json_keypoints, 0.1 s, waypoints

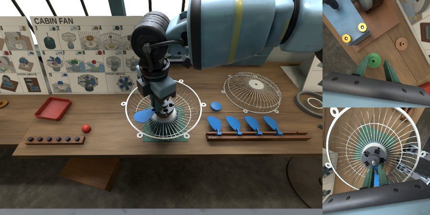R 481 14 917, 0 -1 -100, -82 -58 1, 13. L 487 686 842, 18 17 -97, 69 -72 0, 44. Base. Head 0 52. Camera 203 0 1261, 62 0 -79, 0 -100 0
{"right": {"points": [481.0, 15.0, 1036.7, 494.2, 23.0, 916.5, 467.3, 4.1, 916.8]}, "left": {"points": [465.8, 665.9, 958.6, 509.2, 662.8, 842.2, 464.8, 709.1, 842.1]}, "base": [0.0, 0.0, 0.000], "head": [0.000, 0.908]}

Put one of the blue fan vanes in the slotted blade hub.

{"right": {"points": [480.9, 13.8, 1032.7, 498.2, 25.9, 912.6, 463.1, 1.2, 912.7]}, "left": {"points": [465.9, 666.1, 959.3, 509.3, 662.9, 842.9, 464.9, 709.3, 842.8]}, "base": [-0.4, -0.3, 0.000], "head": [0.003, 0.902]}
